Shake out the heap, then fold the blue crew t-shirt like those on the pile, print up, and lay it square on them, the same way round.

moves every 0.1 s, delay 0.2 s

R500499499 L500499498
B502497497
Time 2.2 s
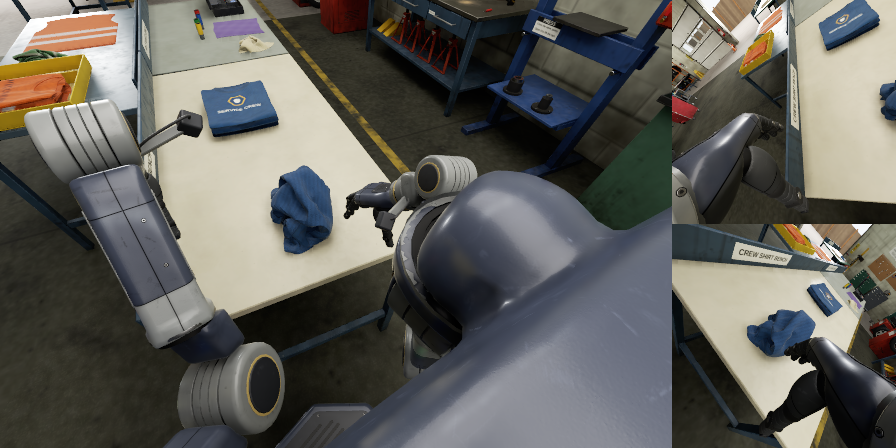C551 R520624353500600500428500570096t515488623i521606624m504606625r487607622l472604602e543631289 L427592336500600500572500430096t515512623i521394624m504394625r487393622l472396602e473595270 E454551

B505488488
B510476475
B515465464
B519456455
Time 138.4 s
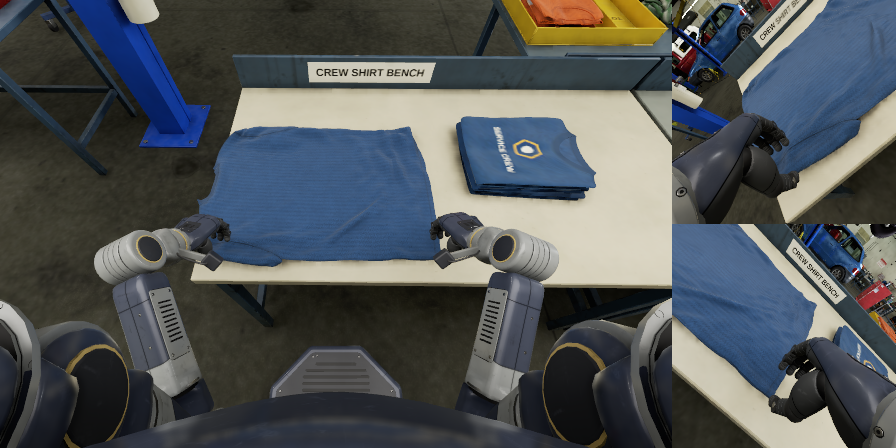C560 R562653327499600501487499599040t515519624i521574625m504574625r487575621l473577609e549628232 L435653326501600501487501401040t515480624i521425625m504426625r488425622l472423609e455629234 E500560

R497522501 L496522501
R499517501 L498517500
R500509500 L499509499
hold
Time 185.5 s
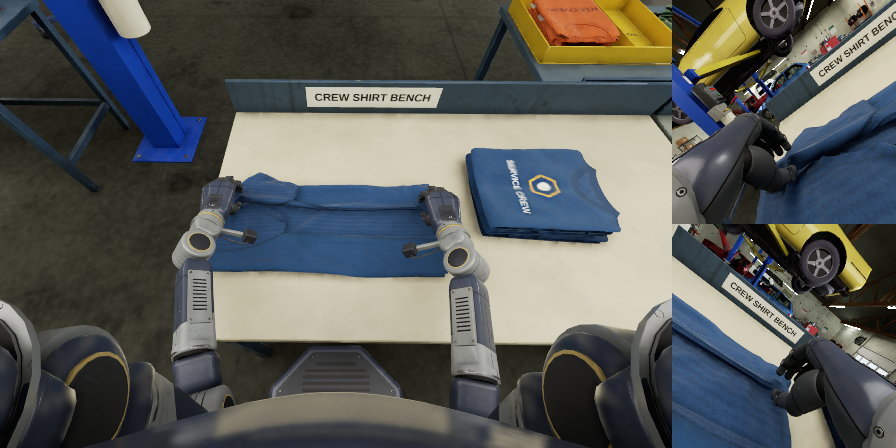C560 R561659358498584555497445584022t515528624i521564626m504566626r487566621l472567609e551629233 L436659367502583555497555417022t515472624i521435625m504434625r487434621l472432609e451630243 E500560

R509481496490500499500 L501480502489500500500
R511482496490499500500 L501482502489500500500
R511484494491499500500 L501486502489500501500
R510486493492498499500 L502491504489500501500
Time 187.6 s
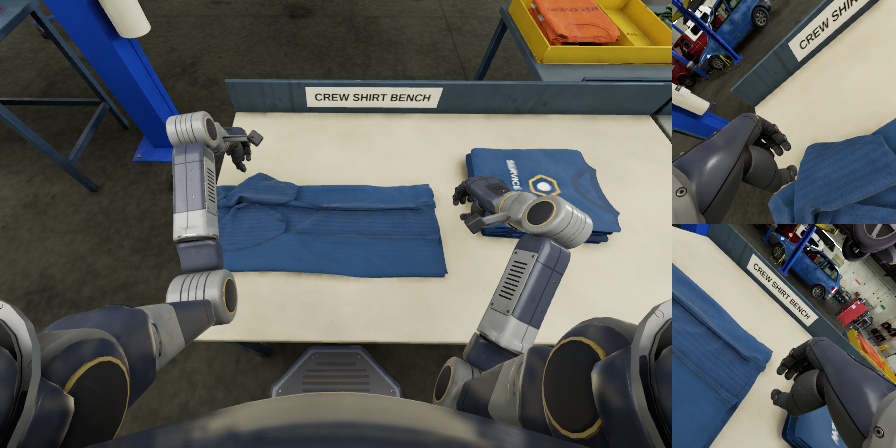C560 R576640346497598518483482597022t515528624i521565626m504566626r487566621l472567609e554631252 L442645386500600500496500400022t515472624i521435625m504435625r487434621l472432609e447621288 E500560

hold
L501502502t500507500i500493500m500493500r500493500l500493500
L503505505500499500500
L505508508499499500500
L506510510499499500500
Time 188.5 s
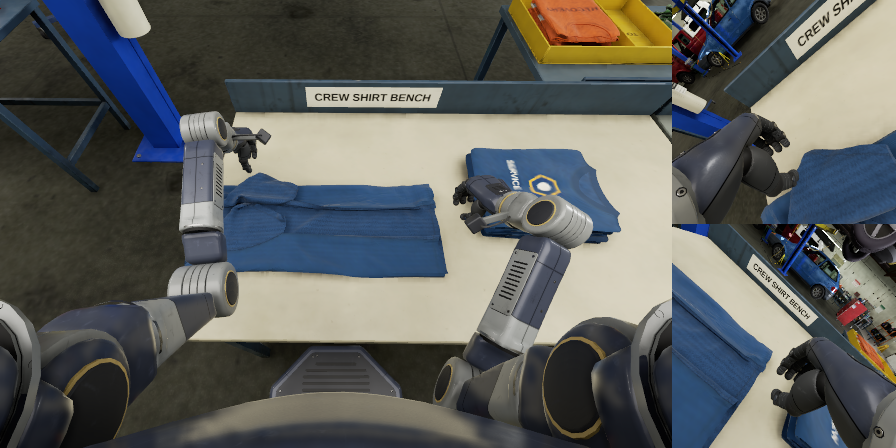C560 R576640346497598518483482597022t515528624i521565626m504566626r487566621l472567609e554631251 L445651391500600498498498400036t515479624i521428625m504428625r487427622l472426609e448619292 E500560

L502512504
L502513502
L501513501
L500514500500500500500
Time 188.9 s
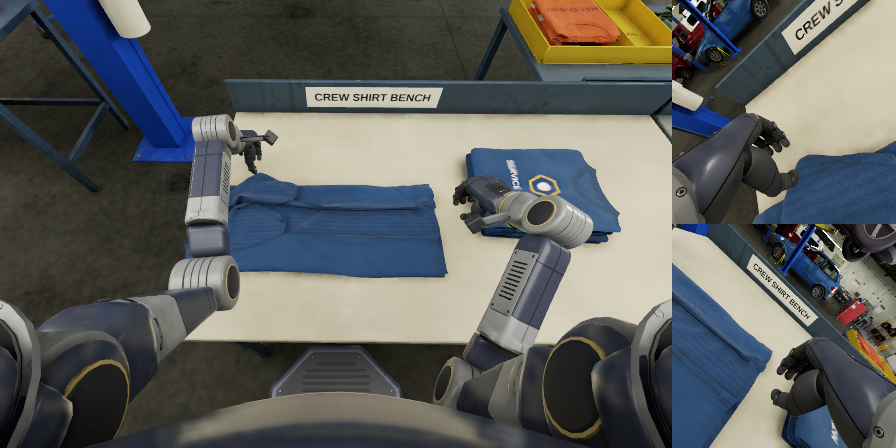C560 R576640346497598518483482597022t515528624i521565626m504566626r487566621l472567609e554631252 L446656394500600497500497400036t515479624i521428625m504428625r487427622l472426609e448618293 E500560

L500514499
L500514499
L500512499
L499509499
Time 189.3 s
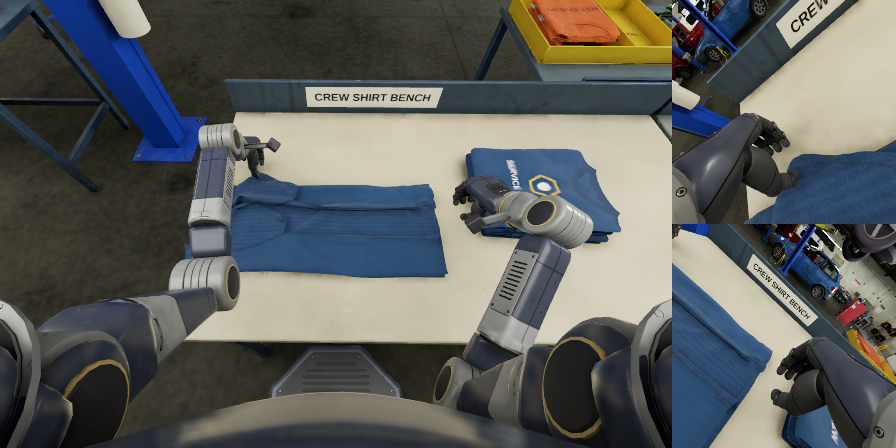C560 R576640346497598518483482597022t515528624i521565626m504566626r487566621l472567609e554631251 L446662395500600497500497400036t515479624i521428625m504428625r487427622l472426609e448618293 E500560

L499505499
L500501499
hold
hold
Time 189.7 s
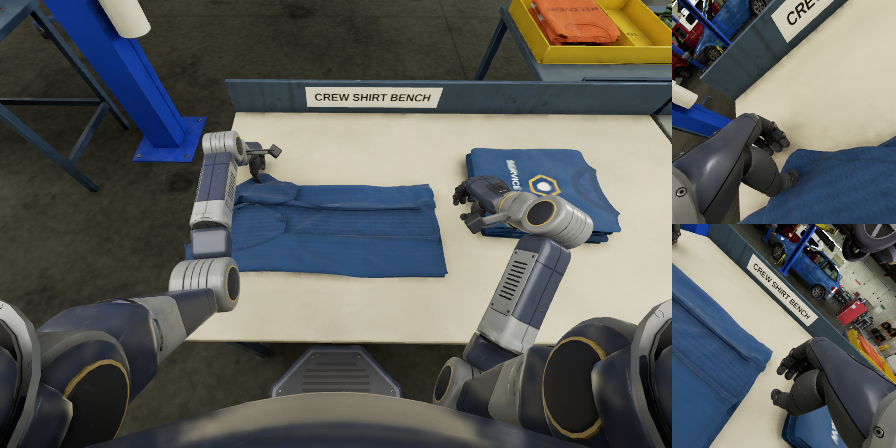C560 R576640346497598518483482597022t515528624i521565626m504566626r487566621l472567609e554631251 L446667395500600497500497400036t515479624i521428625m504428625r487427622l472426609e448618293 E500560

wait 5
L500499499
hold
hold
L500500499
L500501499
hold
hold
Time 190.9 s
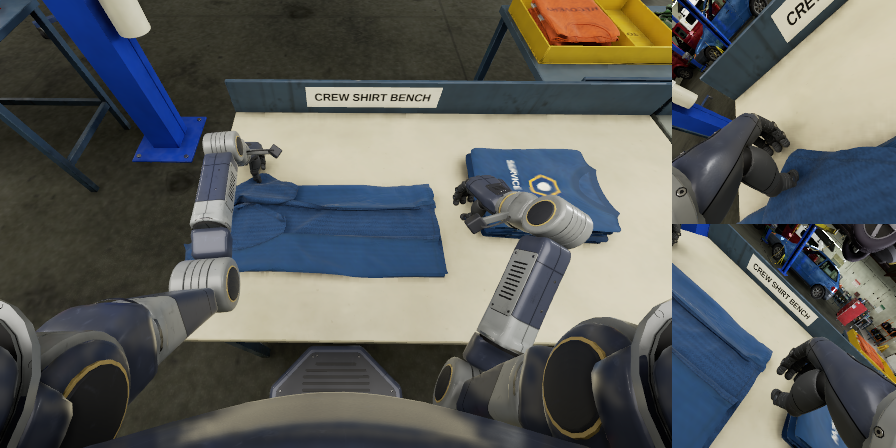C560 R576640346497598518483482597022t515528624i521565626m504566626r487566621l472567609e554631252 L446667395500600497500497400036t515479624i521428625m504428625r487427622l472426609e448618293 E500560

L500500499
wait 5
L500500498t500495500i500505500m500505500r500505500l500505500
L499500497
L499500496t500495500i500505500m500505500r500505500l500505500
L500500496t500496500i500505500m500505500r500505500l500505500
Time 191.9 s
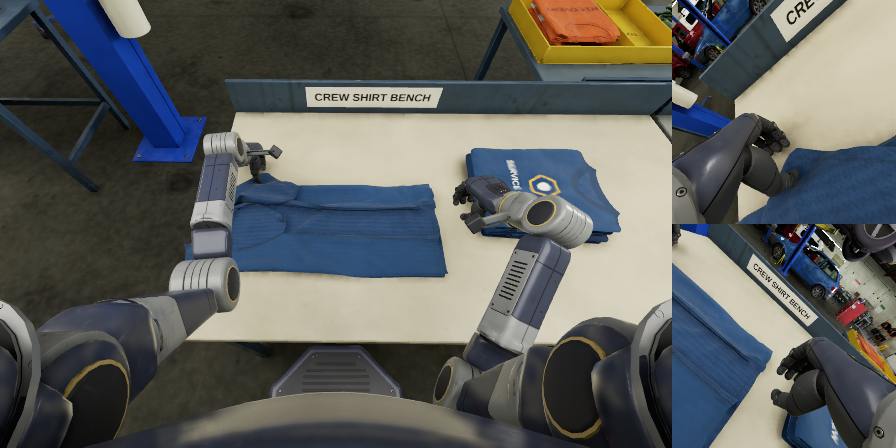C560 R576640346497598518483482597022t515528624i521565626m504566626r487566621l472567609e554631252 L446667395500600497500497400032t515477624i521430625m504430625r487430622l472428609e448618292 E500560

L500500496t500496500i500505500m500505500r500505500l500505500
L500500496t500496500i500505500m500505500r500505500l501505500
L500500495t500496500i500505500m500505500r500505500l501505500
L500500495t500496500i500505500m500505500r500505500l500505500
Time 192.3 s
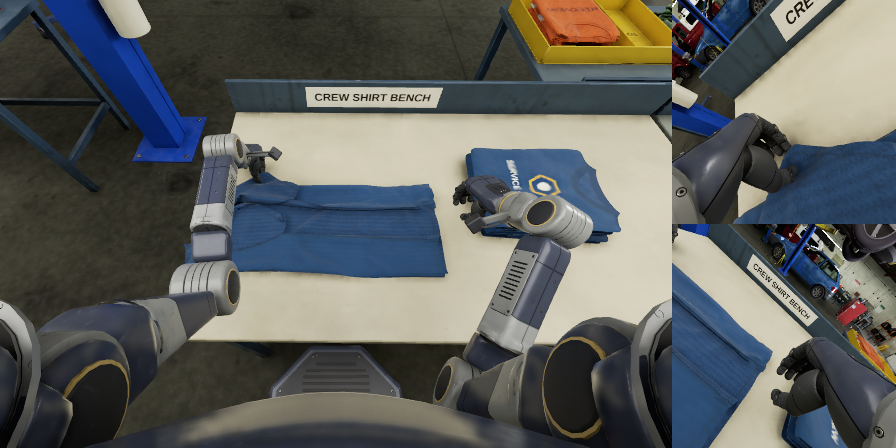C560 R576640346497598518483482597022t515528624i521565626m504566626r487566621l472567609e554631252 L446667393500600497500497400021t515472624i521435625m504436625r487435622l472434609e448619291 E500560

L500501496t500497500i500505500m500505500r500505500l500505500
L500501496t500497500i500506500m500505500r500505500l500505500
L500502496t500497500i500506500m500505500r500505500l500505500
L500502496t500497501i500506500m500506500r500505500l500505500
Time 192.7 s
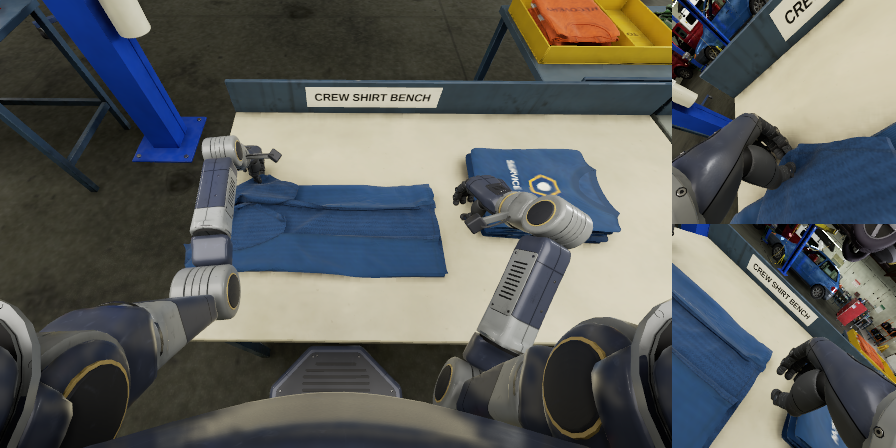C560 R576640346497598518483482597022t515528624i521565626m504566626r487566621l472567609e554631252 L446667392500600497500497400010t515467624i521441626m504442626r487441622l472440609e448620290 E500560

L499502496t500497500i500507499m500506499r500505500l500505500
Lt500496500i500507498m500506499r500505500l500505500
L500502498t499495500m500505500r500506500l500505500
L500502498
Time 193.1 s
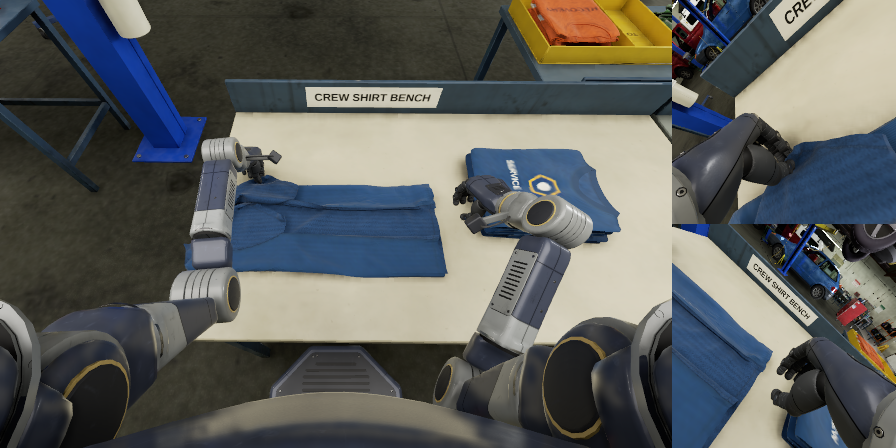C560 R576640346497598518483482597022t515528624i521565626m504566626r487566621l472567609e554631252 L446667391500600497500497400000t516463624i521448626m504448626r487447622l472446609e448620289 E500560

Lt501487496i499509497m500503498
Lt503473488i498517493m501508495
Lt505461478i497524488m502512493
hold
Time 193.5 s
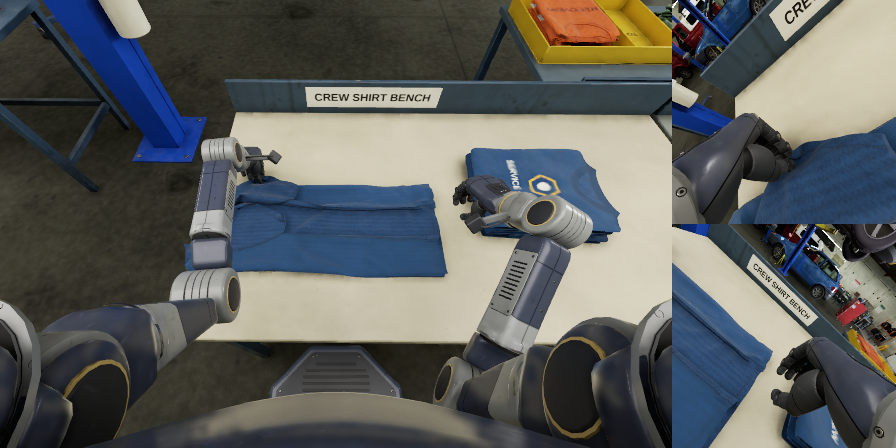C560 R576640346497598518483482597022t515528624i521565626m504566626r487566621l472567609e554631252 L446667391500600497500497400000t515461625i522448626m504451626r487453622l472451609e448621289 E500560

Li499525488
hold
hold
Lt505462479
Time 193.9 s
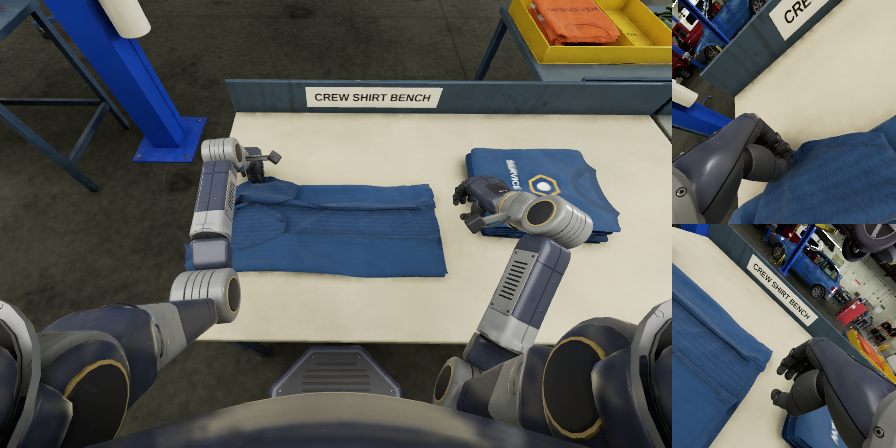C560 R576640346497598518483482597022t515528624i521565626m504566626r487566621l472567609e554631252 L446667391500600497500497400000t515460624i521448626m502453625r487453622l472451609e448621289 E500560

L500497499501500500500
L500493498502500500500
L500487496504500500500
L500480494505500500500
L500478492506500500500
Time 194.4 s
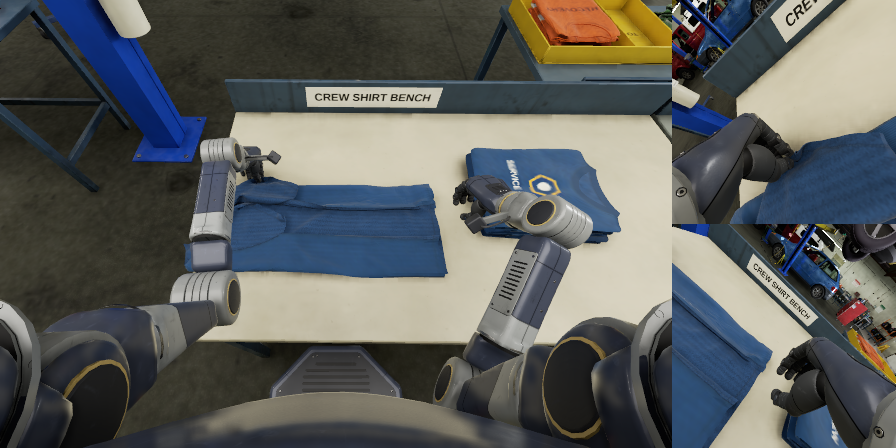C560 R576640346497598518483482597022t515528624i521565626m504566626r487566621l472567609e554631251 L446664390500600500500500400000t515460624i521448626m502453625r487453622l472451609e448622286 E500560

L500478491507500500500
L500479488507500500500
L500479485506500499500
L500479482506500499500m503511494
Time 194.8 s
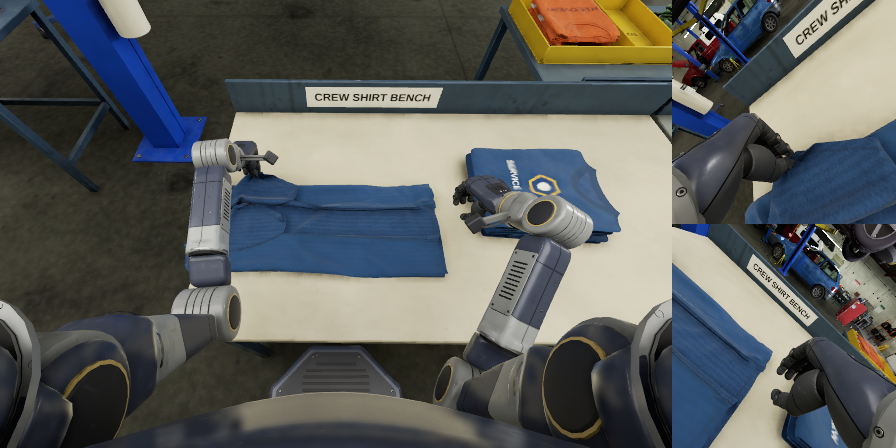C560 R576640346497598518483482597022t515528624i521565626m504566626r487566621l472567609e554631252 L446656387500600508500508400000t515460624i521448626m502453625r487453622l472451609e448624282 E500560

L499481480507500500500
L500484479507500500500
L500488478507500500500
L500493477507500500500
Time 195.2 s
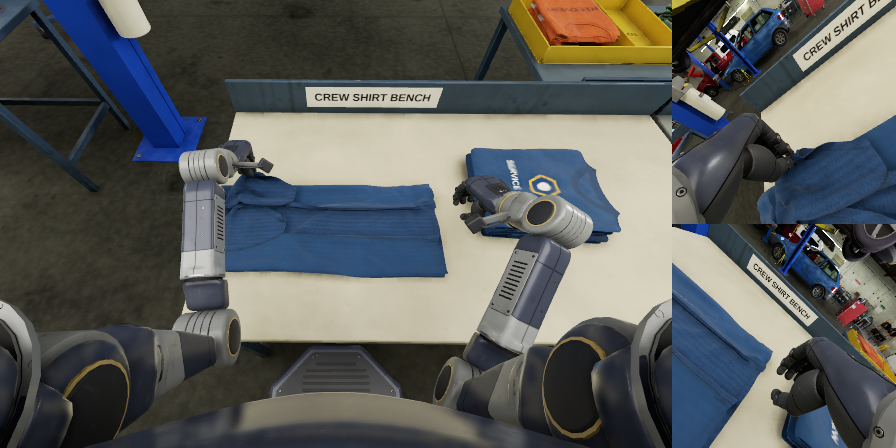C560 R576640346497598518483482597022t515528624i521565626m504566626r487566621l472567609e554631252 L446647379500598520500520402000t515459624i522448626m504452626r487453622l472451609e449628270 E500560

L500498476507500500500
L500501476507500500500
L499503475508500500500
L500504474508500500500
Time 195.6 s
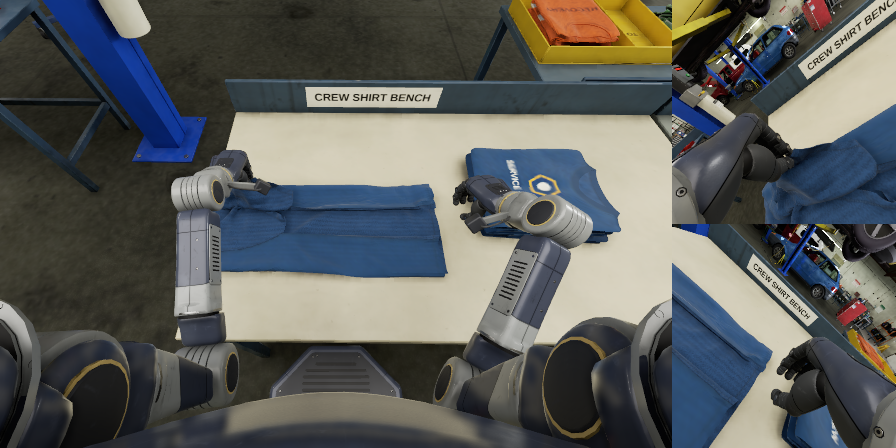C560 R576640346497598518483482597022t515528624i521565626m504566626r487566621l472567609e554631252 L446645370500596529500529404000t515459624i522448626m504452626r487453622l472451609e449630260 E500560

L500505474508500500500
L500507476507500500500
L500509479507500500500
L500512481507500500500
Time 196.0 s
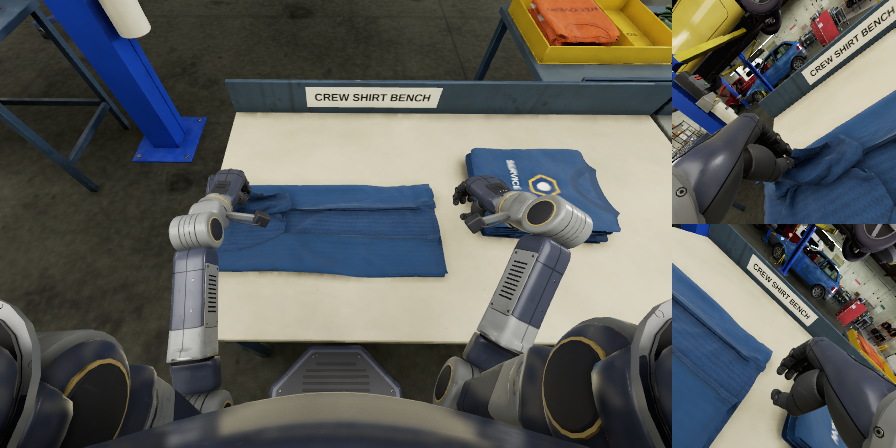C560 R576640346497598518483482597022t515528624i521565626m504566626r487566621l472567609e554631252 L446647360500591541500541409000t515459624i522448626m504452626r487453622l472451609e450630242 E500560

L500517482506500500500
L500518484506500500500
L500515487505500500500
L500511492503500500500
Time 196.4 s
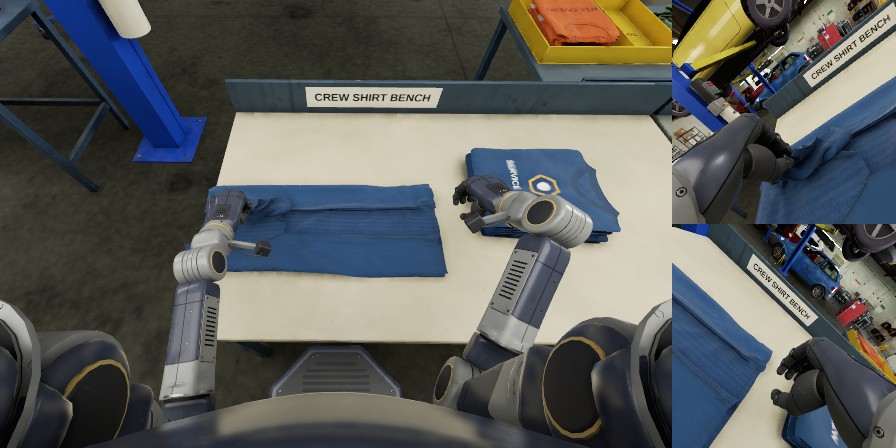C560 R576640346497598518483482597022t515528624i521565626m504566626r487566621l472567609e554631252 L446653352500587549500549413000t516459624i522448626m504452626r487453622l472451609e451627229 E500560

hold
L500501499
hold
hold
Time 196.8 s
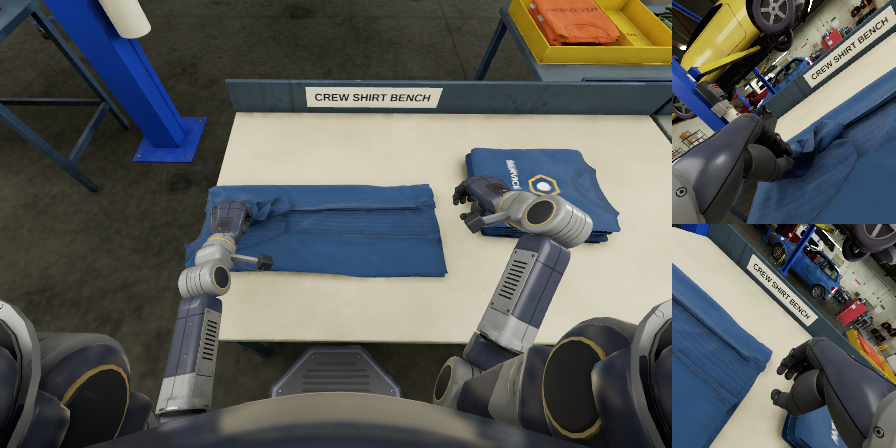C560 R576640346497598518483482597022t515528624i521565626m504566626r487566621l472567609e555631252 L446657350500585553500553415000t516459624i522448626m504452626r487453622l472451609e450626223 E500560

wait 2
L499500495
L499501491
L499502487
L499503485
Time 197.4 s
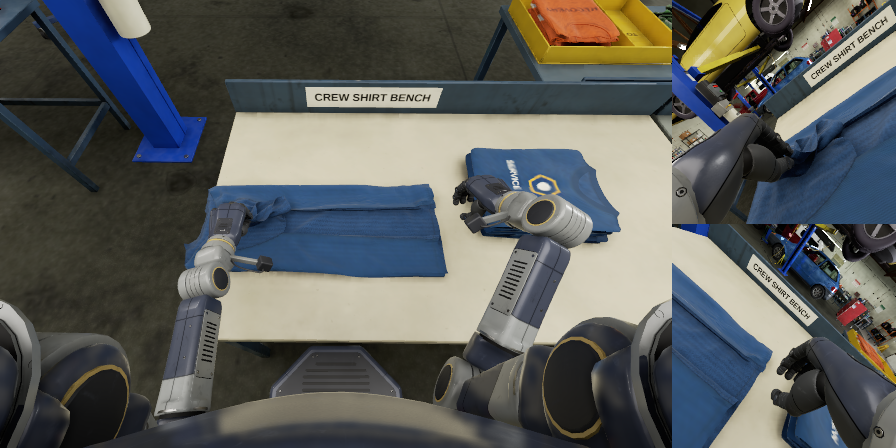C560 R576640346497598518483482597022t515528624i521565626m504566626r487566621l472567609e554631252 L446657348500585553500553415000t516459624i522448626m504452626r487453622l472451609e450625223 E500560

L498504484
L498503484
L499502487
L499502491
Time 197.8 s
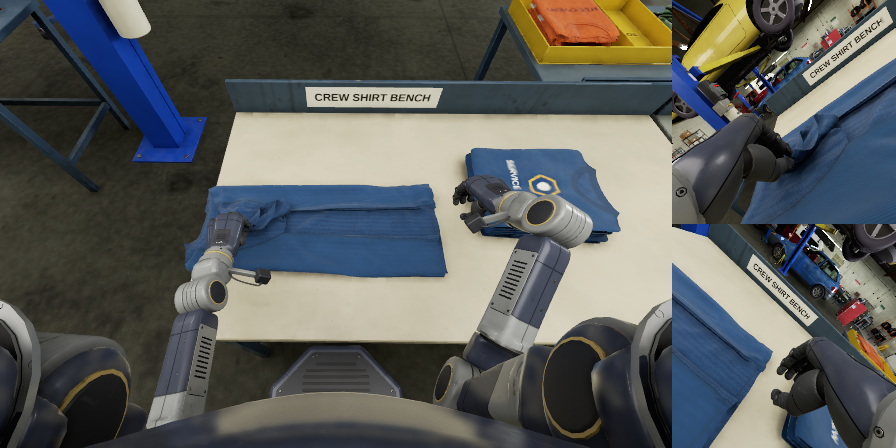C560 R576640346497598518483482597022t515528624i521565626m504566626r487566621l472567609e554631252 L445658342500585553500553415000t516459624i522448626m504452626r487453622l472451609e448623217 E500560

L500501495
hold
hold
hold
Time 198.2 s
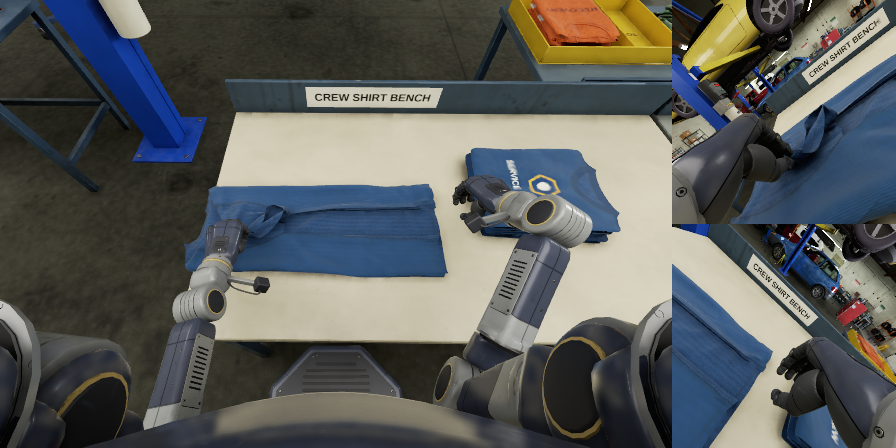C560 R576640346497598518483482597022t515528624i521565626m504566626r487566621l472567609e555631252 L445659339500585553500553415000t516459624i522448626m504452626r487453622l472451609e446621213 E500560

hold
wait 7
Lt504469484i497520491m501508495r500497500l500497500
Lt501489494i499502498m500495498r500492500l499490501
Lt500509499i499489499m500484499r499483500l499484500
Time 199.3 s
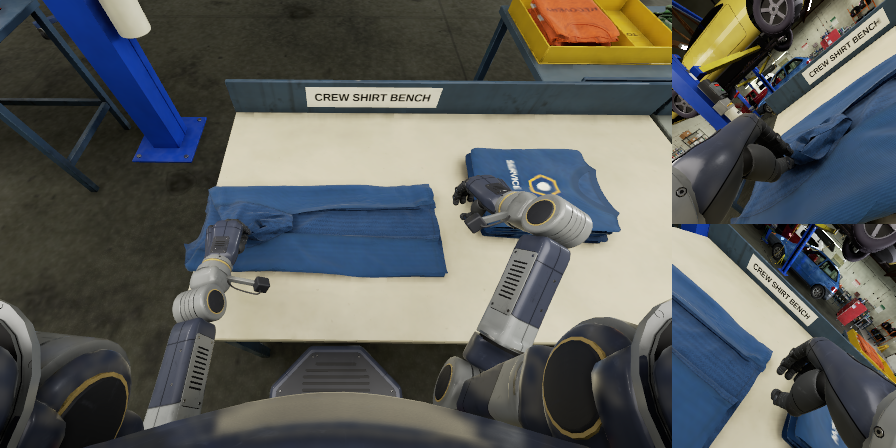C560 R576640346497598518483482597022t515528624i521565626m504566626r487566621l472567609e554631252 L445659339500585553500553415000t516459624i522448626m504452626r487453622l472451609e446621213 E500560

Lt499515500i499486499r500481501l500483500
Lt500518502i499486499m501485501r501488500l501490499
Lt500510501i500492500m500493501r501495500l501495500
Lt500503500i500498500m500497500l501498500
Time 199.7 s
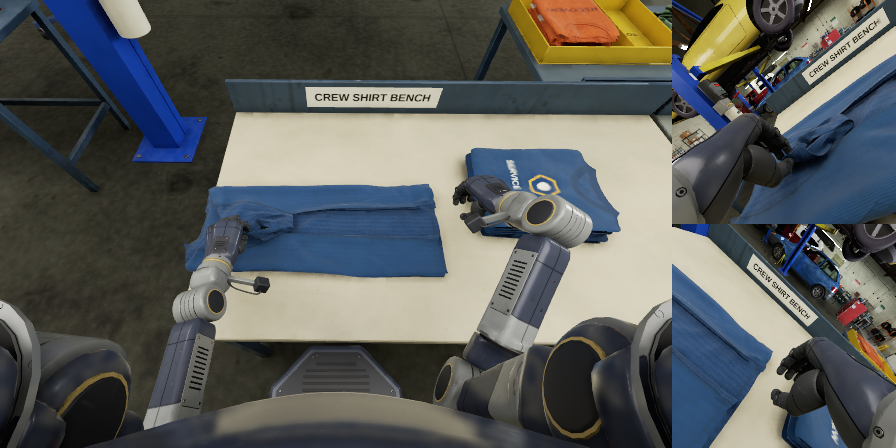C560 R576640346497598518483482597022t515528624i521565626m504566626r487566621l472567609e554631252 L445659339500585553500553415010t515465623i521440625m504439625r487438622l471436610e446621213 E500560

Lt500499500
Li500501500m500501500
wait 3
L499496491
L499492484498501500500
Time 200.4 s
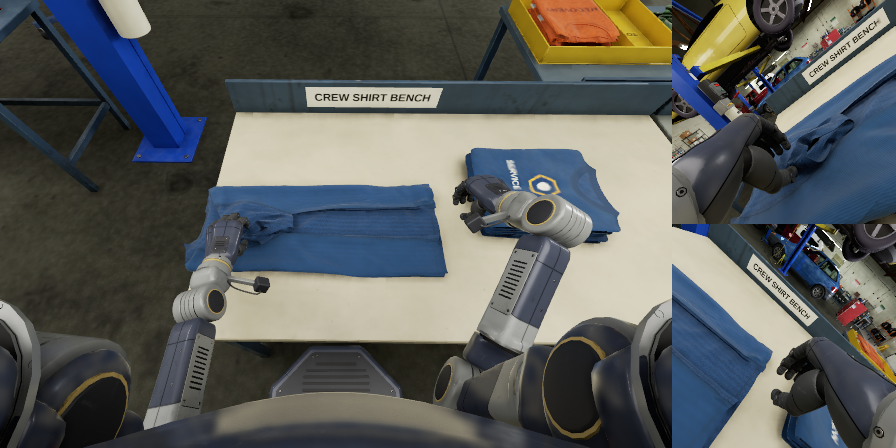C560 R576640346497598518483482597022t515528624i521565626m504566626r487566621l472567609e555631252 L445659339500585553500553415025t515473624i521433625m504433625r488433622l473431609e447621213 E500560

L501488482496502500500
L503485484494504500500
L505482487491508501500
L507480491489511501500
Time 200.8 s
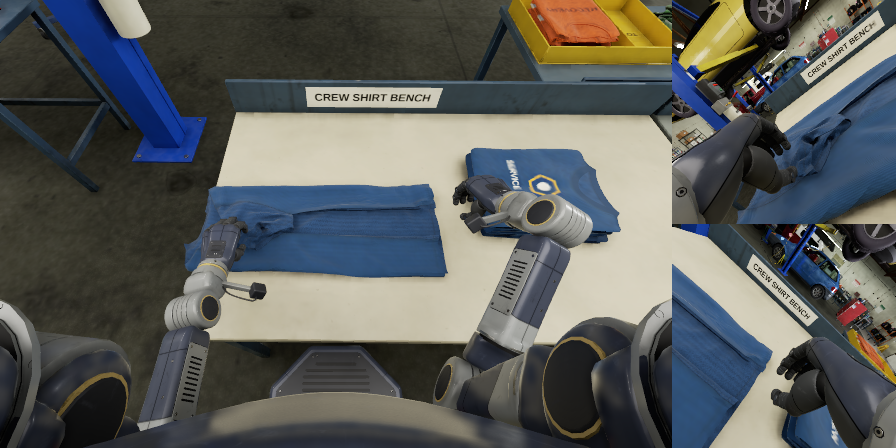C560 R576640346497598518483482597022t515528624i521565626m504566626r487566621l472567609e555631252 L445656334501586550499550414025t515473624i521433625m504433625r488433622l473431609e446618209 E500560

L511478495489511501500
L513478498489511501500
L512481500490509501500
L511485501493507501500
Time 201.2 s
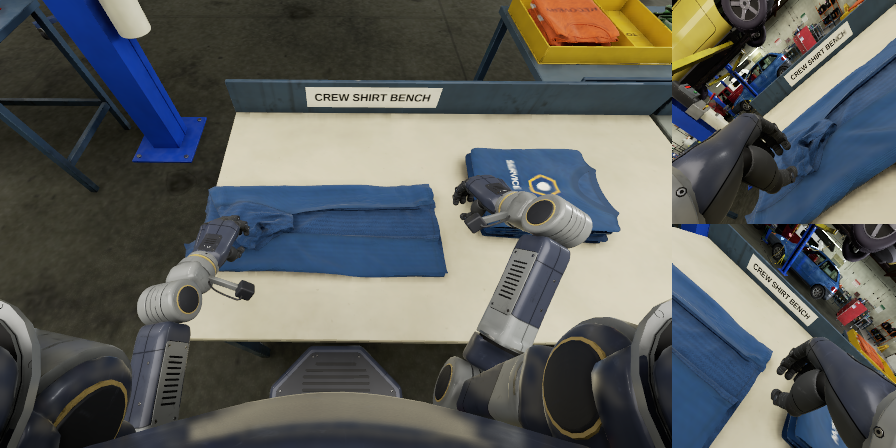C560 R576640346497598518483482597022t515528624i521565626m504566626r487566621l472567609e555631252 L449648330505593536486537408025t515473624i521433625m504433625r488433622l473431609e443619211 E500560

L506492500496504501500
hold
hold
hold
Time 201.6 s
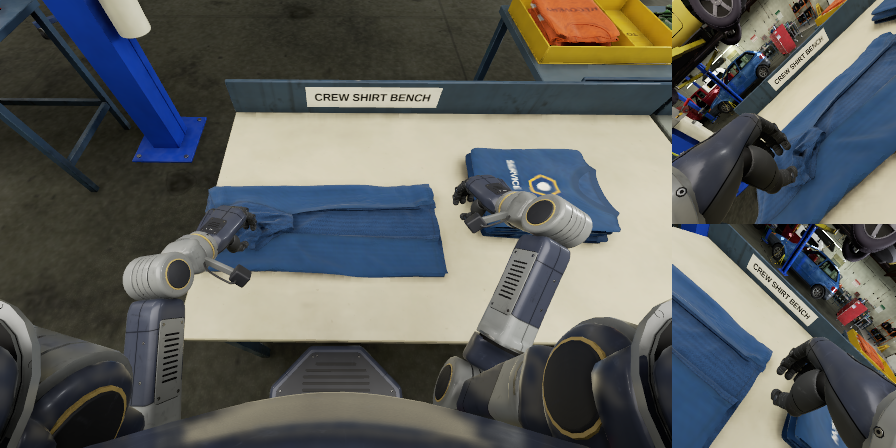C560 R576640346497598518483482597022t515528624i521565626m504566626r487566621l472567609e554631252 L453642330507597525475526407025t515473624i521433625m504433625r488433622l473431609e443624220 E500560

hold
hold
L500500500
hold
L500500500
